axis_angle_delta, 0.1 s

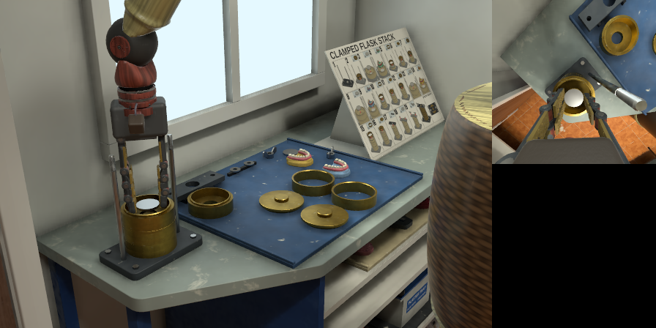R 616 307 116, 1 0 -100, -55 -83 0, 40. Base. Camera -200 819 568, 68 -63 -38, -69 -73 -3

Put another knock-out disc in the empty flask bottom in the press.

position: 0.1 0.0 -1.1; rotation: 0.70 -0.72 -0.01 0.1; gripper: 3.1
base: 0.0 0.0 0.0
